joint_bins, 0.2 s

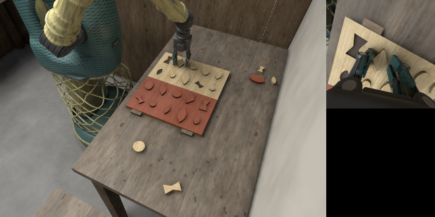R joints 144 4 44 120 -42 -42 147, 539 83 40, 0 0 -100, 98 22 0, 49. Torso joints 476. Base. Camera 906 -813 852, -29 55 -78, 88 47 0

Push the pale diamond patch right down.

130 130 129 127 131 124 126 110 128 128 128 128
